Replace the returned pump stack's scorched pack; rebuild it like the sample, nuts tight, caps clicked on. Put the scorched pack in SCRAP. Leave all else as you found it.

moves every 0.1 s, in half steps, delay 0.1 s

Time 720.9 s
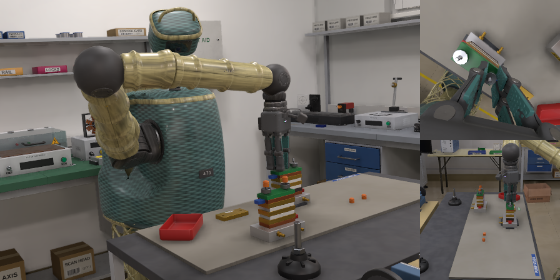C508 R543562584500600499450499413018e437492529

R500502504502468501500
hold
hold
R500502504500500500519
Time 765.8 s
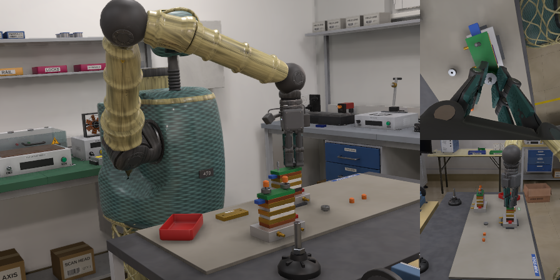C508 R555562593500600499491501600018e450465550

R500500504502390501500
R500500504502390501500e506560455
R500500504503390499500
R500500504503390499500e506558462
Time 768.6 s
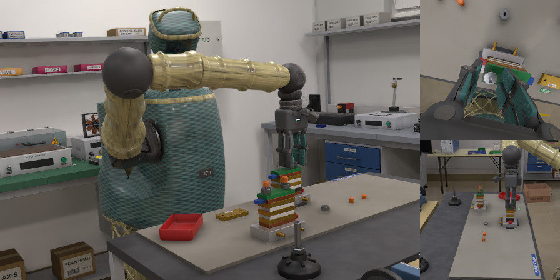C508 R555563593500600500409500458037e453493531

R502498501500608500500
R500500500500608500500e491450529
R500498500500608500500
R500498500500608500500e494448534
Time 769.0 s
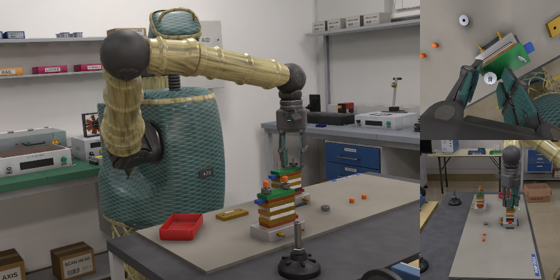C508 R555563593500600500408500539037e451482537

R500498500499610502500
R500500500502610501500e497446544
R502498501500608500500e496448545
R500500500500608500500
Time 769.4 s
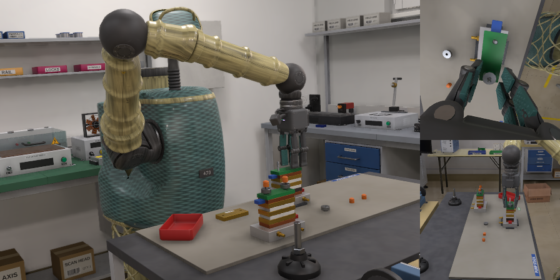C508 R555563593500600500467500594037e450470546

R500498500500608500500e501442556
R499498502499608502500
R500500500500608500500e505444566
R502500501500608500500
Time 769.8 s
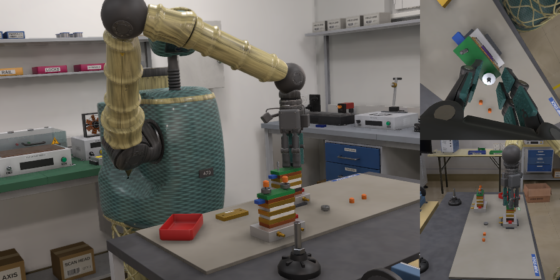C508 R555563593500600500547500588037e450457558

R500498500500608500500e509444578
R500498500500608500500
R500498500500608500500e515450587
R502498501500608500500
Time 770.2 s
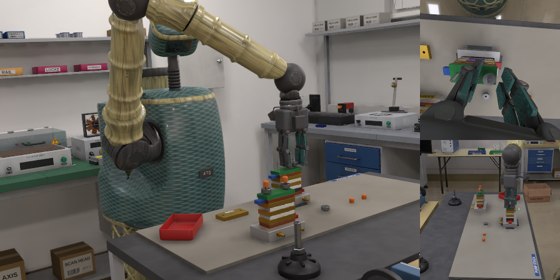C508 R555563593500600500597500526037e452444575

R500500500500608500500e522456596
R500500500500608500500
R500498500500604500500e528468598
R500498500500586500500
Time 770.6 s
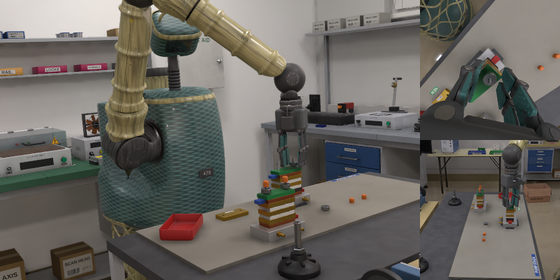C508 R555563593500600500584500446037e457435597

R500500500500560500500
R500500500500532500500
hold
R500500500
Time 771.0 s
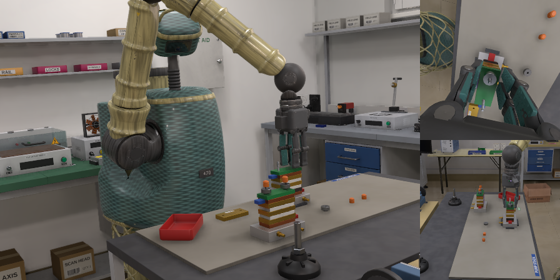C508 R555562593500600500549500413037e461431610

hold
R500500500500498500463
hold
R500500500500500500500
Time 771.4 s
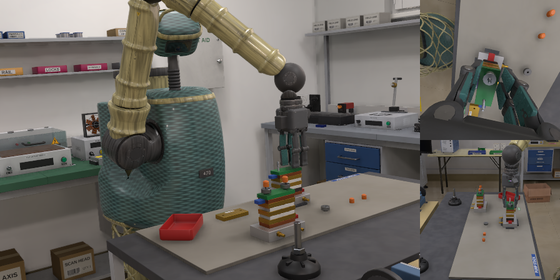C508 R555562593500600500549500413034e461431610

hold
R502500501500496500500
R502500501500470500500e489508466
R502500501500440500500
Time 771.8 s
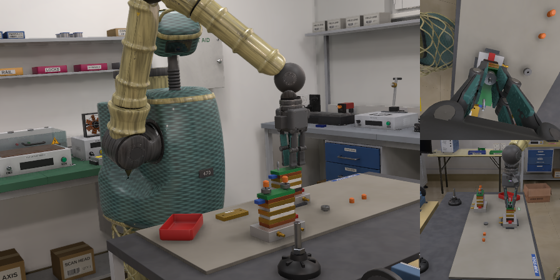C508 R555562593500600500550500413018e461431610

R502500501500414500500e474524414
R501500503500398500500
R501500503500392500500e472540391
R501500503503390499500
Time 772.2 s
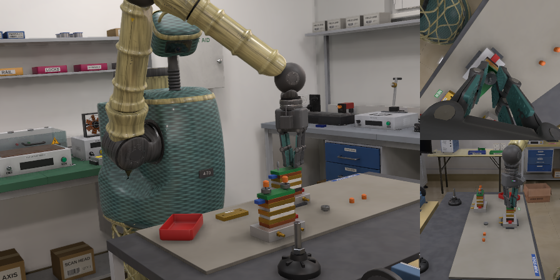C508 R555562593500600499590500456018e456436594

R501500503503390499500
R501500503502390501500e483556402
R501500503502390501500
R501500503503390499500e488564410
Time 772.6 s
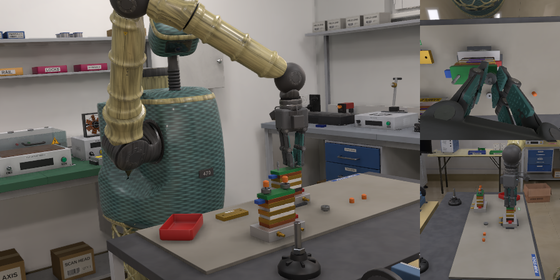C508 R555562593500600499593501537018e452446573

R501500503503390499500
R501502503503390499500e494566425
R500502504501390498500e496568430
R500502504503390499500
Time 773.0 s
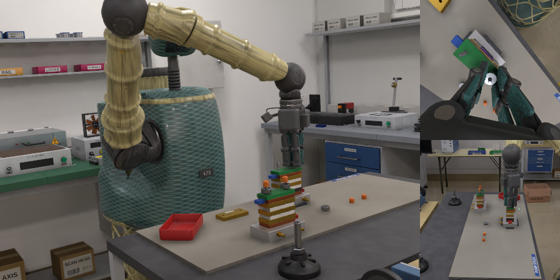C508 R555562593500600499536501593018e450459556

R500502504502390501500e503564441
R500502504500390500500
R500502504503392499500e503562452
R500502504503392499500e504564455
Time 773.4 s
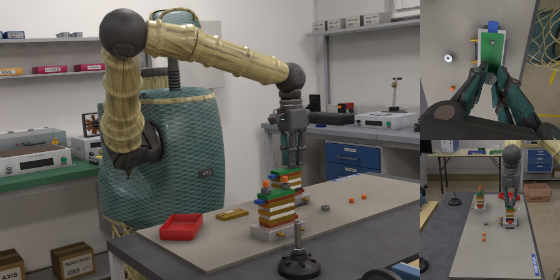C508 R555562592500600499455501589018e450472544

R500502504502390501500
R500502504502390501500e508558462
R500502504503390499500
R500502504503390499500e507556469
